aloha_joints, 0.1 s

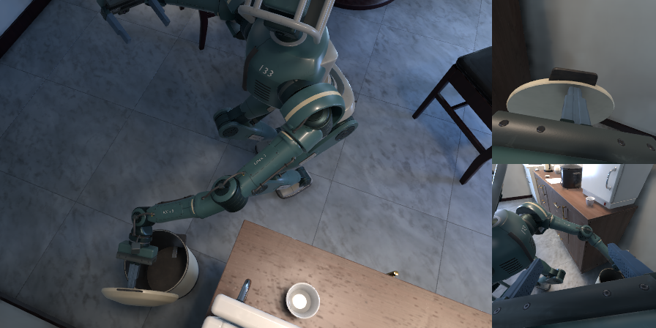R joints 89 36 -38 88 -43 91 -46, 386 -92 1061, -28 87 -40, 89 39 23, 110. L joints 73 17 -108 38 23 -68 -68, 703 379 586, 53 75 -39, 82 -57 1, 0. Torso joints 122. Camera 425 610 1707, -17 -37 -91, -92 40 0
[1.270, 0.304, -1.879, 0.668, 0.410, -1.193, -1.191, 0.00, 1.560, 0.631, -0.657, 1.530, -0.747, 1.592, -0.805, 1.00, 0.122]

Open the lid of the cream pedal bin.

[1.261, 0.294, -1.875, 0.601, 0.405, -1.137, -1.208, 0.00, 1.560, 0.631, -0.656, 1.530, -0.746, 1.592, -0.805, 1.00, 0.122]
